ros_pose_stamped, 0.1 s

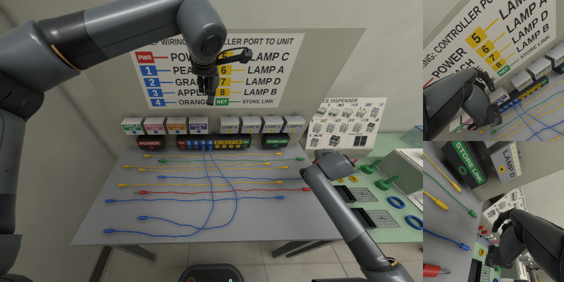R 485 -501 101, 1 -49 -87, 95 -27 17, 16, tips 17 23 108, 26 69 109, 6 44 75, -13 40 67. L 564 -13 386, 0 0 -100, -100 0 0, 15, tips 17 -24 108, 26 -68 109, 6 -44 75, -13 -41 67. Base. Camera 132 -3 617, 71 -2 -70, -3 -100 0
right_pose: {position: {x: 0.4847, y: -0.5009, z: 0.1011}, orientation: {x: 0.783, y: 0.566, z: -0.144, w: 0.212}}
right_gripper: {position: 0.0164}
right_thumb: {thumb_x: 0.0168, thumb_y: 0.0234, thumb_z: 0.1081}
right_index: {index_x: 0.0260, index_y: 0.0690, index_z: 0.1095}
right_middle: {middle_x: 0.0056, middle_y: 0.0435, middle_z: 0.0748}
right_ring: {ring_x: -0.0131, ring_y: 0.0403, ring_z: 0.0667}
left_pose: {position: {x: 0.5638, y: -0.0127, z: 0.3857}, orientation: {x: 0.707, y: -0.707, z: 0.000, w: 0.000}}
left_gripper: {position: 0.0155}
left_thumb: {thumb_x: 0.0174, thumb_y: -0.0241, thumb_z: 0.1078}
left_index: {index_x: 0.0259, index_y: -0.0684, index_z: 0.1089}
left_middle: {middle_x: 0.0056, middle_y: -0.0438, middle_z: 0.0746}
left_ring: {ring_x: -0.0131, ring_y: -0.0406, ring_z: 0.0666}
base: {forward: 0.0000, left: 0.0000, turn_left: 0.000}

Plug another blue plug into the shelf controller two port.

right_pose: {position: {x: 0.4821, y: -0.5139, z: 0.1008}, orientation: {x: 0.797, y: 0.550, z: -0.146, w: 0.205}}
right_gripper: {position: 0.0168}
right_thumb: {thumb_x: 0.0166, thumb_y: 0.0236, thumb_z: 0.1088}
right_index: {index_x: 0.0260, index_y: 0.0691, index_z: 0.1094}
right_middle: {middle_x: 0.0056, middle_y: 0.0435, middle_z: 0.0749}
right_ring: {ring_x: -0.0131, ring_y: 0.0403, ring_z: 0.0668}
left_pose: {position: {x: 0.5640, y: -0.0120, z: 0.3855}, orientation: {x: 0.707, y: -0.707, z: 0.000, w: 0.000}}
left_gripper: {position: 0.0160}
left_thumb: {thumb_x: 0.0167, thumb_y: -0.0240, thumb_z: 0.1074}
left_index: {index_x: 0.0258, index_y: -0.0680, index_z: 0.1084}
left_middle: {middle_x: 0.0056, middle_y: -0.0438, middle_z: 0.0740}
left_ring: {ring_x: -0.0131, ring_y: -0.0405, ring_z: 0.0665}
